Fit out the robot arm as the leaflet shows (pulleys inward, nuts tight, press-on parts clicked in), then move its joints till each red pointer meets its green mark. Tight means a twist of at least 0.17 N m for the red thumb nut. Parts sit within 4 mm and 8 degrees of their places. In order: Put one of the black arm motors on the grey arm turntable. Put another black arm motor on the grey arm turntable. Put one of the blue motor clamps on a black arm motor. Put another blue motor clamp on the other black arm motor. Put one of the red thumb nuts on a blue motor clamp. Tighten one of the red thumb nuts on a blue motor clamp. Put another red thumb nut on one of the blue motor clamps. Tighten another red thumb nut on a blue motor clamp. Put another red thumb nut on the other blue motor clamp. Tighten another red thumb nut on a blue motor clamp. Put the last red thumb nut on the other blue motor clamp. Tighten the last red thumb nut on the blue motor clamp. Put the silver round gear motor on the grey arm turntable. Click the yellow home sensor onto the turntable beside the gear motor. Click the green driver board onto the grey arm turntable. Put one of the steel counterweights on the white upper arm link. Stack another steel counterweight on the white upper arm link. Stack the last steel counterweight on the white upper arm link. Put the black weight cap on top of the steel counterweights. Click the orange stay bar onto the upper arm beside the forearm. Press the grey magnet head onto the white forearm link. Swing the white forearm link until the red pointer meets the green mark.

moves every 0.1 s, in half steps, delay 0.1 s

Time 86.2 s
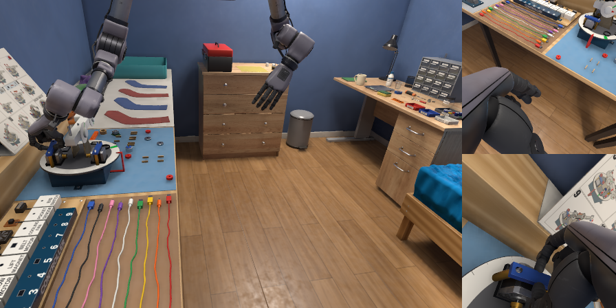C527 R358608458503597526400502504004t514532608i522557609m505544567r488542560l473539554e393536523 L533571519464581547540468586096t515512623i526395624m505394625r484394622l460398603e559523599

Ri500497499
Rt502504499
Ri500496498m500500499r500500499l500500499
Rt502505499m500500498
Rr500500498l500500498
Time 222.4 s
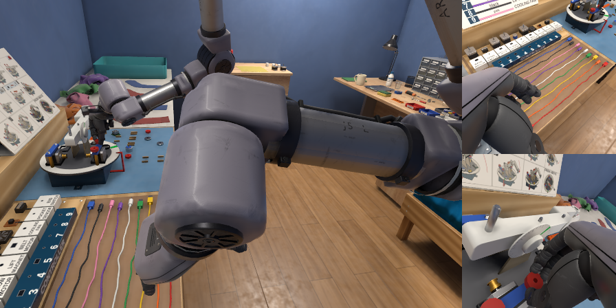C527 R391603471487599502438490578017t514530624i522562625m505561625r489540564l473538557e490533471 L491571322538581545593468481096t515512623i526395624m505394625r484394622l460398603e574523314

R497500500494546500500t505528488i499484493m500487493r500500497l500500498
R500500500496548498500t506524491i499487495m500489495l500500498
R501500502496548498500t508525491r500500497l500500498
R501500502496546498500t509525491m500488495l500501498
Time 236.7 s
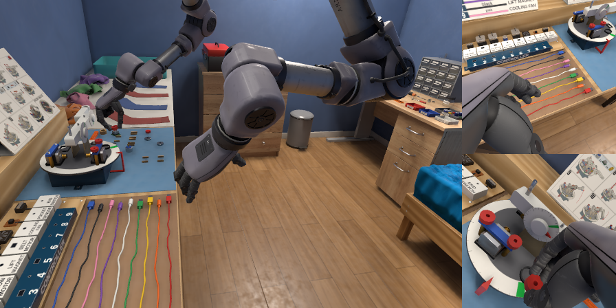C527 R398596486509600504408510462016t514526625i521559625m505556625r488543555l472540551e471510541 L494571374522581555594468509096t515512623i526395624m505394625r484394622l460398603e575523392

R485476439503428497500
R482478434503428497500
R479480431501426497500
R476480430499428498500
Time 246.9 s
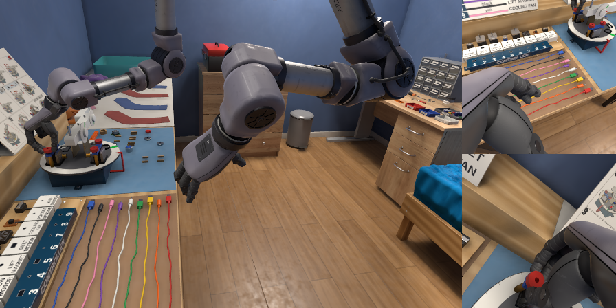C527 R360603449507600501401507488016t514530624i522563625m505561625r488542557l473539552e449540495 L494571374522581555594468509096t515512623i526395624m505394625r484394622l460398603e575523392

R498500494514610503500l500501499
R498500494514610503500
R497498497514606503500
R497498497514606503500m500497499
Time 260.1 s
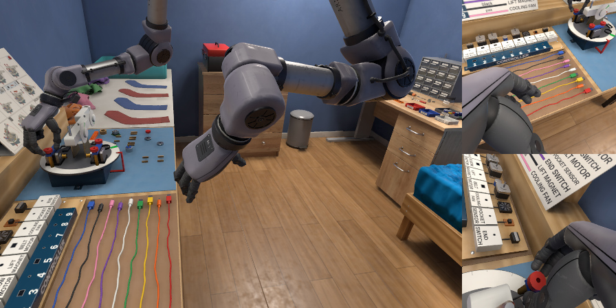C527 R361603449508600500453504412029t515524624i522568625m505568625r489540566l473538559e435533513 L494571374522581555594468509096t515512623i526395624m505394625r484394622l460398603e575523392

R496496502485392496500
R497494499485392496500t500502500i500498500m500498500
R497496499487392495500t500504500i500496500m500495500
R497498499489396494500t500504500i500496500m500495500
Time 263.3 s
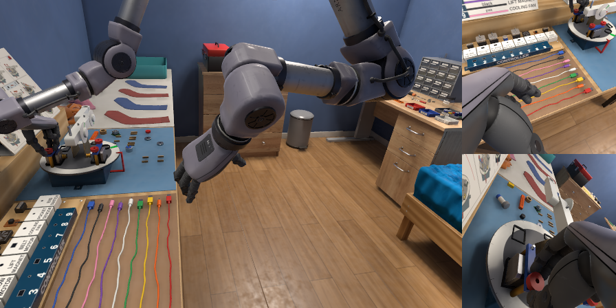C527 R360603449511599507516492598020t511528624i522564625m505563626r488542556l472540551e420534456 L494571374522581555594468509096t515512623i526395624m505394625r484394622l460398603e575523392

R500500500t502495500i500504500m500507499r500499504l500499503
Rt503497500i500503500r500498506l501498505
R500500500497494499500t502500500i500502500m500503500r500498506l501498506
R500498500495468498500t502501500r500499506l500499505
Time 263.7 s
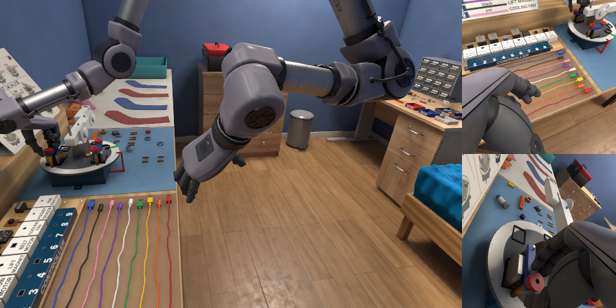C527 R360603449511599507516492598030t513523624i522568625m505568625r488541559l473539554e420533456 L494571374522581555594468509096t515512623i526395624m505394625r484394622l460398603e575523392

R500496500493438499500
R502498499491414500500r500500503l500500502
R500500500488400498500
R503500501488392498500
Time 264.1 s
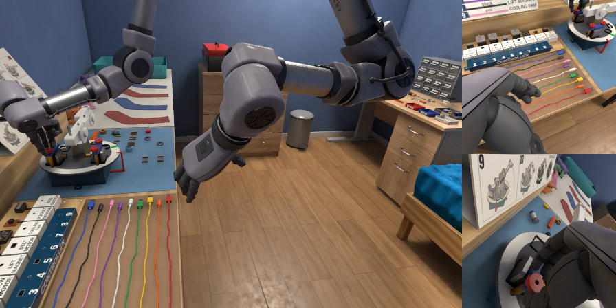C527 R360602449510599505466498594029t515524624i522569625m505569625r489540565l473538559e430538462 L494571374522581555594468509096t515512623i526395624m505394625r484394622l460398603e575523392

R503500501489390500500
R503500501487392499500
R501498502487394499500
R501498502487394499500
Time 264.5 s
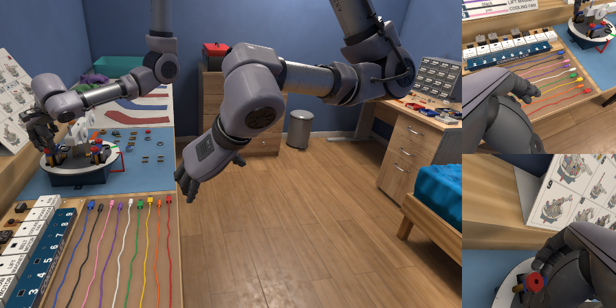C527 R360603449508600504408506539029t515524624i522569625m505569625r489540566l473538559e447541479 L494571374522581555594468509096t515512623i526395624m505394625r484394622l460398603e575523392

R501500502487392499500
R500498500487394499500
R500498500487392499500
R499498503486392497500
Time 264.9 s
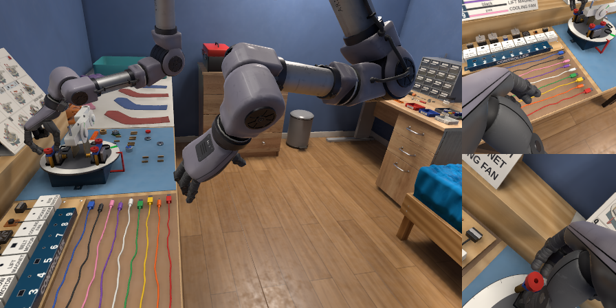C527 R360602449507600501409507460029t515524624i522569625m505569625r489540566l473538559e448539499 L494571374522581555594468509096t515512623i526395624m505394625r484394622l460398603e575523391

R497498503485392496500
R498498501485394496500
R498498501485392496500
R496496502485392496500
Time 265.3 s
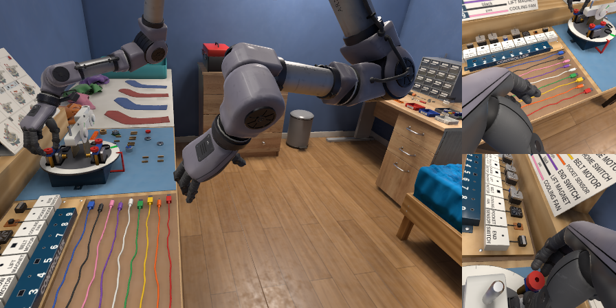C527 R361603450509600499467502406029t515524624i522569625m505569625r489540566l473538559e431532514 L494571374522581555594468509096t515512623i526395624m505394625r484394622l460398603e575523392

R496494500485392496500t500501500i500499500
R497496499487392495500t500504500i500496500m500496500
R497498499488394497500
R499500498489406496500t500504500i500496500
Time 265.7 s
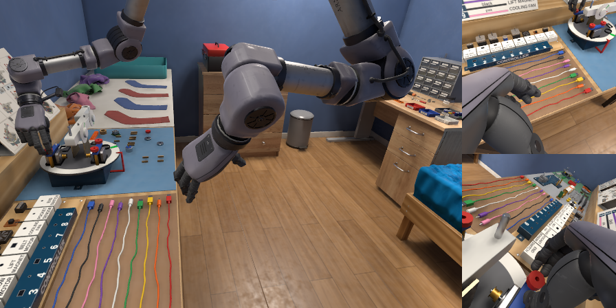C527 R360603450511599498546493411025t515526624i522567625m505567625r489540566l473538559e411529503 L494571374522581554594468509096t515512623i526395624m505394625r484394622l460398603e575523392

R499502498494430496500t500504500i500495500m500496500
R500502500501486497500i500501500
R501500502506546499500t500499500i500499500m500501500
R502500504509584500500t501509498i500495499m500498499r500500499l500500499
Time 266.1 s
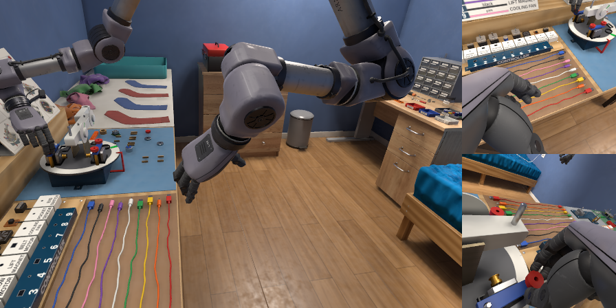C527 R360603449513599498569490429020t515530624i522565626m505563625r489540566l473538559e403528488 L494571374522581555594468509096t515512623i526395624m505394625r484394622l460398603e575523392

R503500501512600502500t502518494i499489497m500493497r500500497l500500497
R504500500512608502500t505525491i499486495m500489495
R507502501509608500500t507522492m500491496r500500497
R506502499509608500500t505519493i499486496m500491497r500500497l500500498
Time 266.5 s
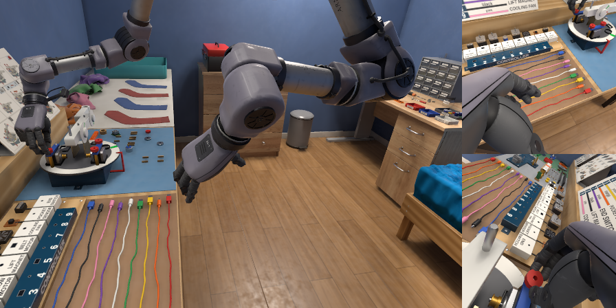C527 R360603450510599499502499400014t511534623i522564625m505561624r489540563l473538556e416529509 L493571374522581555594468509096t515512623i526395624m505394625r484394622l460398603e575523391

R506500498510608502500t505518494m500492498l500500498
R505500496509606505500t505519494r500500497l500500498
R505500496511608504500t505518494i499488497m500494498r500501497l500501498
R503500497512610503500t505515495i499491497m500496498l500501498
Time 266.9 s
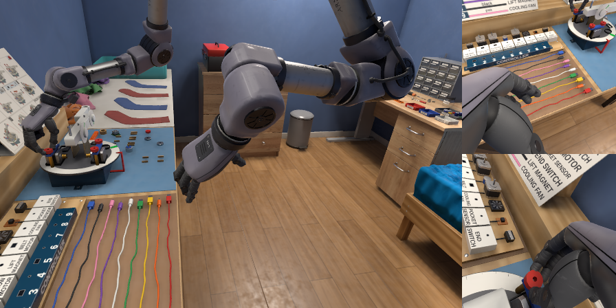C527 R360603450508600499429505429014t510533623i522563625m505560624r489540560l473538554e436534512 L494571374522581555594468509096t515512623i526395624m505394625r484394622l460398603e575523392

R502502495512610503500t505512497i499493498m500497499r500501498l500501498
R501500493512608503500t504510497i500494498m500499499r500501498l500501498
R499500494512608503500t504509498i500495499
R498500494512606503500t504508498i500496499m500499500r500501499l500501499
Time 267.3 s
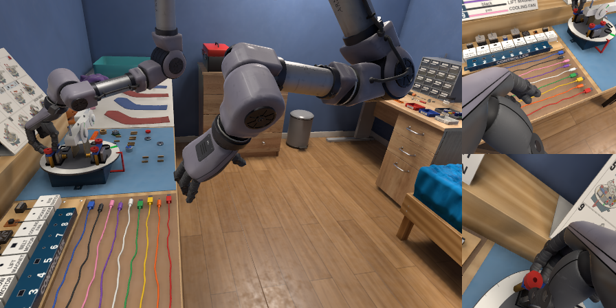C527 R360603450507600501400507505015t510531624i522563625m505560624r488542557l472539552e449540494 L494571374522581555594468509096t515512623i526395624m505394625r484394622l460398603e575523392

R498500494514606503500t504509498r500501499
R496500495514608503500m500499500
R496500495514608503500
R494498496514608503500
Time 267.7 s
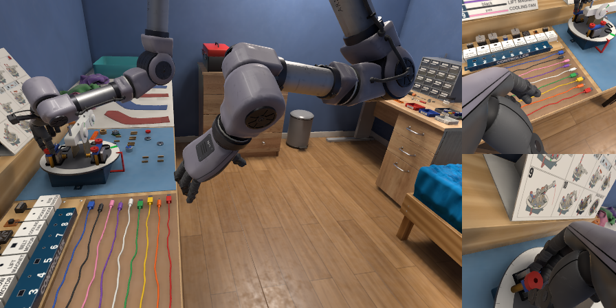C527 R360603450508600504434502575016t510531624i522562625m505560624r488543556l472540551e444541474 L494571374522581554594468509096t515512623i526395624m505394625r484394622l460398603e575523392

R492498497513608501500t503507499i500498500m500500499
R493498499512596502500t501502500i500499500m500499500
R494498501509578500500t501499500i500501500m500499500
R496498500506544499500m500499500
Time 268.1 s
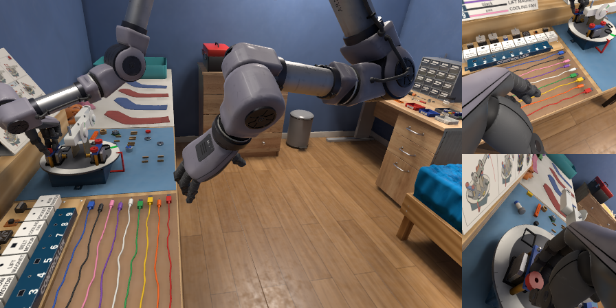C527 R360603449510599505502494600017t509531624i522563625m505562625r488543556l472540551e425536459 L494571374522581555594468509096t515512623i526395624m505394625r484394622l460398603e575523392

Rt501499500i500501500m500500499
R497498499500504500500t501499500i500501500m500501499
R498498501500502500500t501497500i500503500m500503499
Rt503495500i500505500m500506500r500499503l500499502
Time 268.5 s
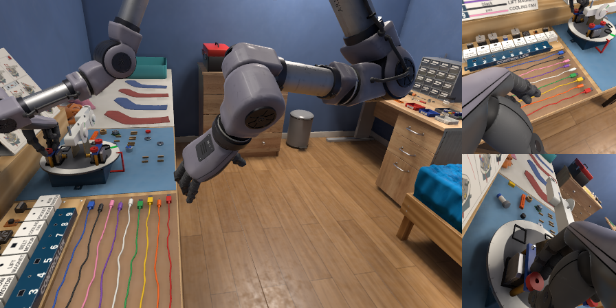C527 R360603449511599506516493599020t509528624i522564625m505563625r488543556l472540551e420534457 L494571374522581555594468509096t515512623i526395624m505394625r484394622l460398603e575523392

Rt505495500r500499505l500498505
R500500500500498500500t504498500r500499506l501498506
R501498497497474499500m500501501r500499506l500499505
R503496497495444498500t501501500r500499505l500500504
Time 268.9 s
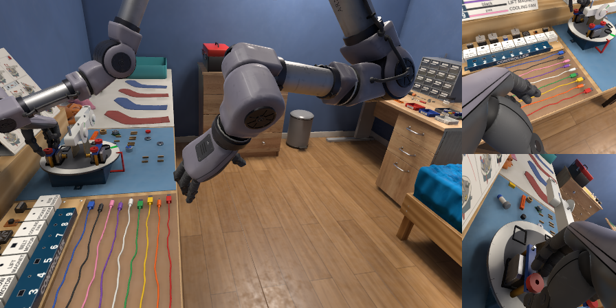C527 R359603449511599506513493599030t514523624i522569625m505569625r488541561l473538556e420534457 L494571374522581555594468509096t515512623i526395624m505394625r484394622l460398603e575523392

R504498498493418499500r500499504l500500502
R500500500490402498500
R502502499488394498500
R503500501487396499500
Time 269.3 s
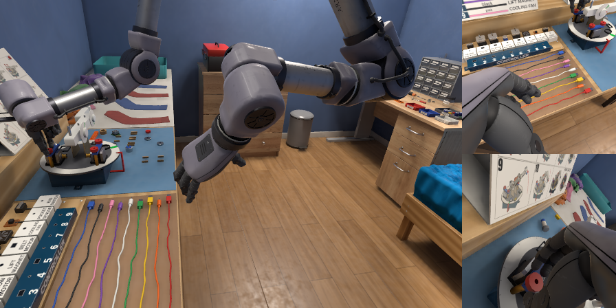C527 R360602449509599506450500586029t514524624i522569625m505569626r489540566l473538559e434539465 L494571374522581555594468509096t515512623i526395624m505394625r484394622l460398603e575523392

R503500501487394499500
R501500502488394498500
R501500502487392499500
R501498502487394499500
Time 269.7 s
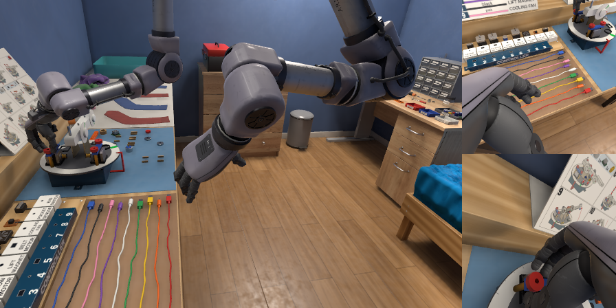C527 R360603449508600504403506523029t514524624i522569625m505569626r489540566l473538559e448541482 L494571374522581555594468509096t515512623i526395624m505394625r484394622l460398603e575523391

R501498502487394499500
R501500502486392497500
R499500503486392497500
R498498501485394496500
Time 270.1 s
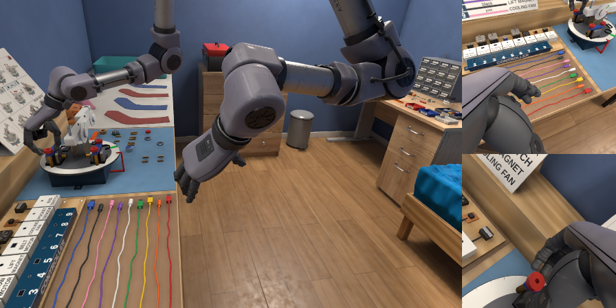C527 R361603449507600501417506445029t514524624i522569625m505569626r489540566l473538559e446538503 L494571374522581555594468509096t515512623i526395624m505394625r484394622l460398603e575523391

R498498501487394495500
R496498502487394495500
R498496501487396495500
R496496502485392496500i500499500m500498500
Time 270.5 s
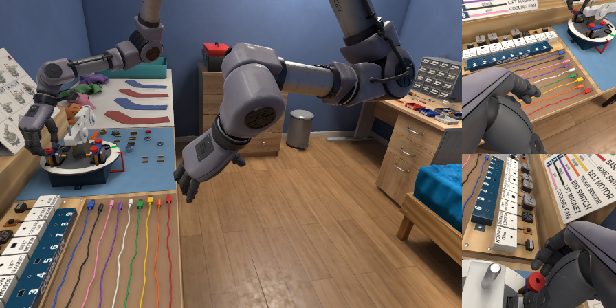C527 R360603449509600500483501401029t514524624i522569625m505569626r489540566l473538559e427531514 L494571374522581555594468509096t515512623i526395624m505394625r484394622l460398603e575523392

R496496502486392493500t501504500i500496500m500495500
R497496499488394492500t501507500i500495500m500494500
R498500496489404494500t500504500i500495500m500494500
R499502498491420495500t500503500i500495500m500495500
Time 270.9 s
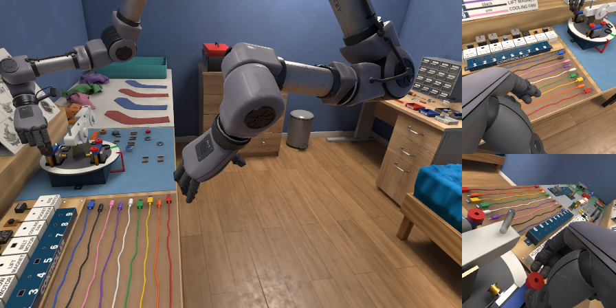C527 R360603450512599498558492419021t515529624i522565625m505564626r489540566l473538559e409529499 L494571374522581554594468509096t515512623i526395624m505394625r484394622l460398603e575523392

R502502499498474496500t500503500i500498500m500498499
R502502499506540499500t500516495i499492497m500493496r500500498l500500499
R503502503512584502500t502528489i499488495m500489494r500500497l500500497
R503502501512604502500t504529488i499487495m500487494
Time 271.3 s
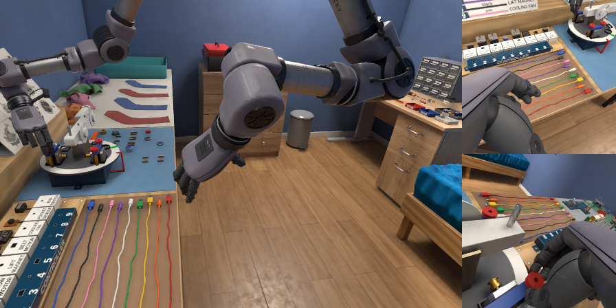C527 R360603449512599499559492420017t513530624i522563625m505562625r489540565l473538558e405529491 L494571374522581555594468509096t515512623i526395624m505394625r484394622l460398603e575523392

R504500500512614502500t508528489i499486495m500486494r500500497
R504500500510616502500i499485495r500500497l500500498
R506502498508614503500t508526490l500500498
R506500498510610502500t507525491i499487496m500490496r500500497l500500498
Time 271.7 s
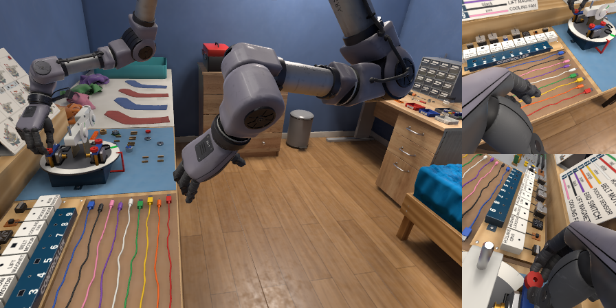C527 R360603449510599499490500400014t513532624i522562625m505559624r489540561l473538556e421530512 L493571374522581555594468509096t515512623i526395624m505394625r484394622l460398603e575523391

R507500497508598503500t507523491i499488496m500492496l500501498
R505500496506580504500t506522492i499489497m500493497r500501497l500501498
R503500497508566503500t506520493i499490497l500501498
R502500495507560501500t506519494m500494498r500501498l500501498
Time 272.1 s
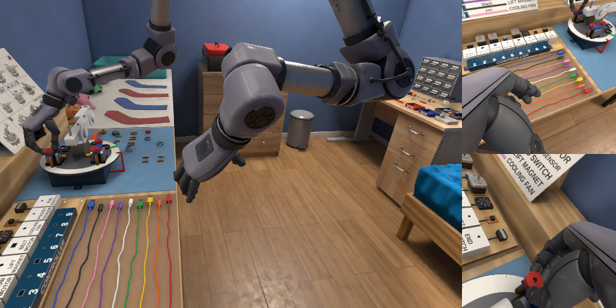C527 R360603450508600499427505432015t514531624i522562625m505559624r488541558l473539553e440535510 L494571374522581555594468509096t515512623i526395624m505394625r484394622l460398603e575523392

R502500495507560501500t506518494i499491497r500501499
R502500495507562501500t506518494m500495498r500501499l500501499
R499500494507560501500t506517495i499492498r500501499
R499500494507560501500r500501499
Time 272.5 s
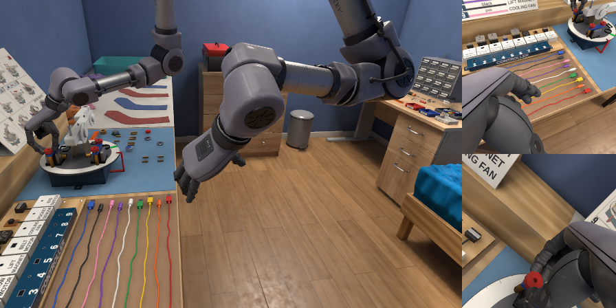C527 R360603450507600501405506470015t514530624i522562625m505559625r488542556l472540551e448539500 L494571374522581555594468509096t515512623i526395624m505394625r484394622l460398603e575523392

R499500494507560501500t507518494
R499500494507560501500t508518494
R498500494507560501500
R498500494507562501500
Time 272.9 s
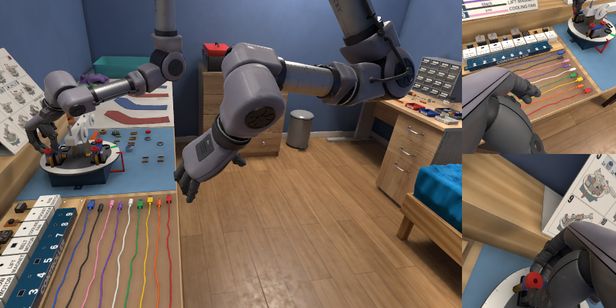C527 R360603450506600503401506514016t512530624i522561625m505560625r488543556l472540551e450541488 L494571374522581555594468509096t515512623i526395624m505394625r484394622l460398603e575523392

R498500494507560501500t510518494
R498500494507562501500
R496498495505556502500t512518494
R496498495505548502500
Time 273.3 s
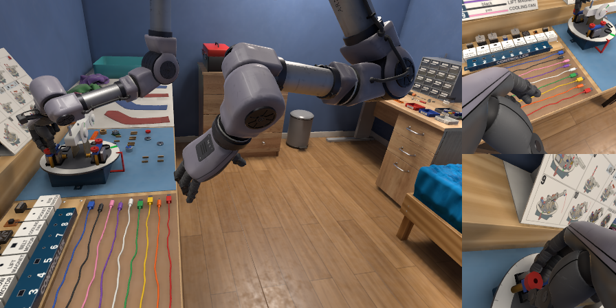C527 R360603450507600505420503559015t510530624i522562625m505559625r488543555l472540551e446541477 L494571374522581555594468509096t515512623i526395624m505394625r484394622l460398603e575523392

R496498495504532500500t514519494
Ri499491497m500498499
hold
hold
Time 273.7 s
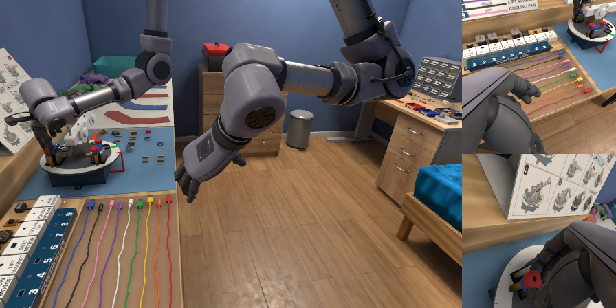C527 R361603450508600506431501573014t512531624i522563625m505557624r488543555l472540551e443541472 L494571374522581555594468509096t515512623i526395624m505394625r484394622l460398603e575523392

Rt508513497i499493498m500499500
Rt500503500i500498500m500499500
R493498494498502501500t496500500i500500499m500499500
Rt497500500i500501500m500500499
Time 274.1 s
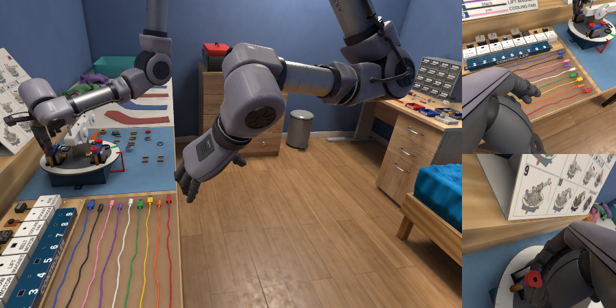C527 R360603450508600506432501573017t514530624i522564626m505559625r488543555l472540551e442541471 L494571374522581555594468509096t515512623i526395624m505394625r484394622l460398603e575523392

Rt499500499m500500499
Rt499499499i500501500m500501499
Rt500496499i500503500m500504500
Rt501494500i500505500m500509501r500498504l500499503
Rt502496501i500504500m500510501r500499505l501498505
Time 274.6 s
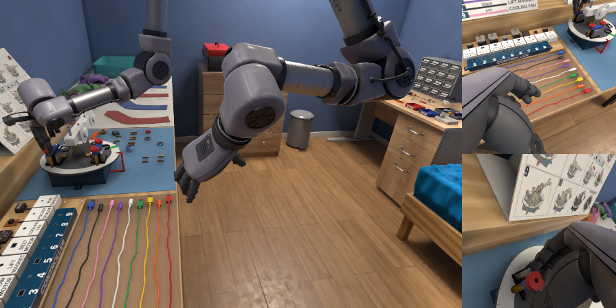C527 R360603449508600505432501573023t512527623i522567626m505562624r488543556l472540551e442541471 L494571374522581555594468509096t515512623i526395624m505394625r484394622l460398603e575523392

Rt502499501m500509501r500499505l501498506
R500496500m500503501r500499506l500499505
R500486500t501501500m500499500r500499505
R500480500r500499504l500500502
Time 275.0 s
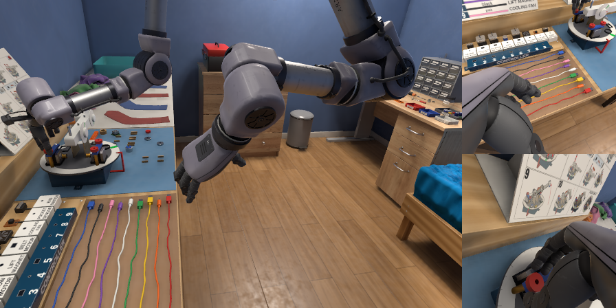C527 R360602449508600505432501573031t514524624i523570625m505571626r489541563l473538558e442541471 L494571374522581555594468509096t515512623i526395624m505394625r484394622l460398603e575523392

hold
hold
R500500500r500500501
hold
R502494504t500497500i500502500m500502500
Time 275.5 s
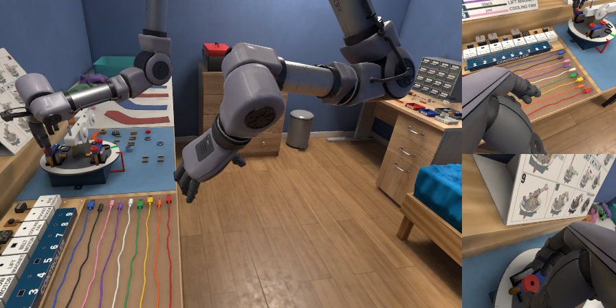C527 R360600449508600505432501573030t515525624i523570625m505570625r489540566l473538559e442541471 L494571374522581555594468509096t515512623i526395624m505394625r484394622l460398603e575523392

R504478520500502500500i500503500m500503500
R510462539498504501500
R520448561499508503500
R529444577499510503500
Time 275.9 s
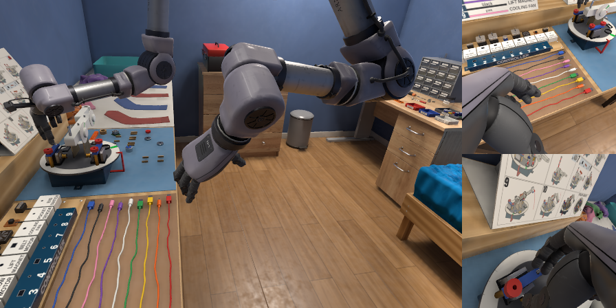C527 R361594455507600504434501575036t515522624i523572626m505572625r489540566l473538559e444541476 L494571374522581555594468509096t515512623i526395624m505394625r484394622l460398603e575523392

R534450588499512503500
R538462593497512503500
R543476595499514503500
R547486599499514503500
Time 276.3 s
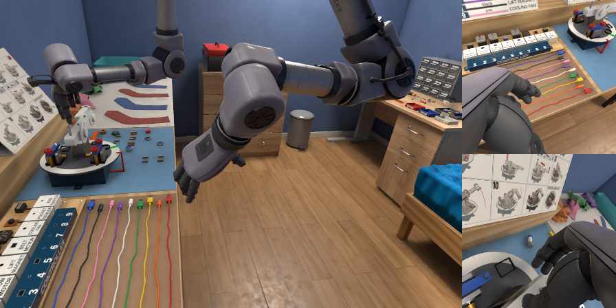C527 R368585472504600502440501580036t515522624i523573626m505572625r489540566l473538559e450540495 L494571374522581555594468509096t515512623i526395624m505394625r484394622l460398603e575523391

R547498598499514503500
R547508598501514502500
R544514596501514502500
R544522601501514502500
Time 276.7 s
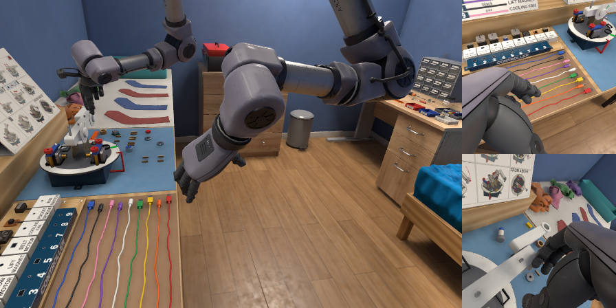C527 R380584496502600501450500587036t515522624i523573626m505572625r489540566l473538559e456530521 L494571374522581555594468509096t515512623i526395624m505394625r484394622l460398603e575523391

R540528598499514503500
R538532597501514502500
R533536597501512502500
R532540593501512502500
